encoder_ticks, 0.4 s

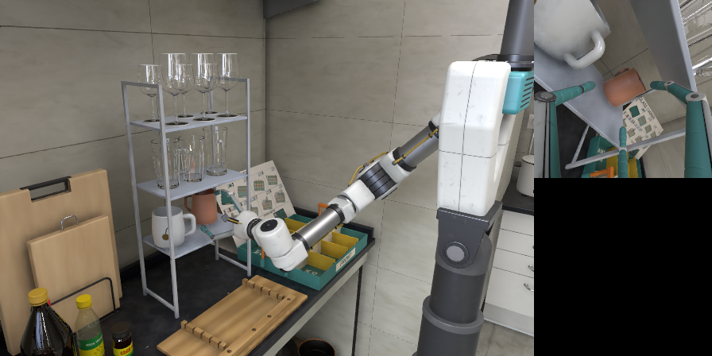R joints 44 6 -95 69 -35 -86 173, 690 38 261, 96 -26 -13, -16 -85 49, 118, tips 0 -66 199, 57 32 199, -56 32 199. Torso joints 548. Base. Camera -143 823 746, 60 -74 -31, -77 -63 1
2549,2116,962,2834,1645,1064,4011,118,0,-66,199,57,32,199,-56,32,199,548,0,0,2048

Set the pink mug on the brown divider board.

2554,2112,987,2793,1639,1110,4011,119,0,-66,199,57,33,199,-56,32,199,547,0,0,2048
